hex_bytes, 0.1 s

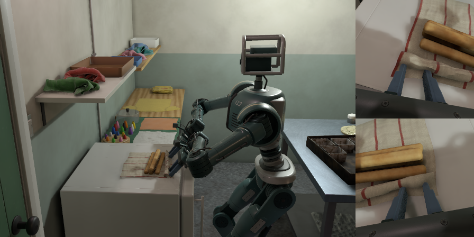R -35 756 1665, -65 76 -2, -2 1 100, 30. L -29 756 1468, -64 77 -3, -5 0 100, 32. Base. Camera 773, 0 32 95, 100 0 0

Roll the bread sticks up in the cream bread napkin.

7FF7F77F881180B7EAC0B80080080080680A7F9BCD800800800
